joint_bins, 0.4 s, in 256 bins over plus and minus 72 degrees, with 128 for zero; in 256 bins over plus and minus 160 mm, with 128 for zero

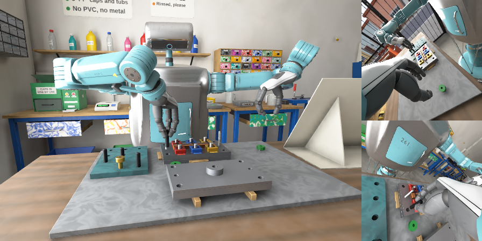R joints 107 23 -91 76 135 -87 -82, 471 -57 986, -6 4 -100, -70 71 7, 2, tips 15 38 124, 24 57 125, 7 53 125. L joints 107 75 -78 105 126 -84 -51, 429 305 1035, 0 0 -100, -8 100 0, 41, tips 15 -18 124, 23 -74 126, 7 -74 125. Torso joints 232. Base. Camera 1033 -118 1136, -96 18 -19, 18 98 0

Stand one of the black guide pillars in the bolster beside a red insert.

127 128 128 128 128 128 128 0 128 128 128 128 128 128 128 128 128 128 128 128 128 128 128 128 109 128 128 128 128 128 128 128 128 128 128 128 128 128
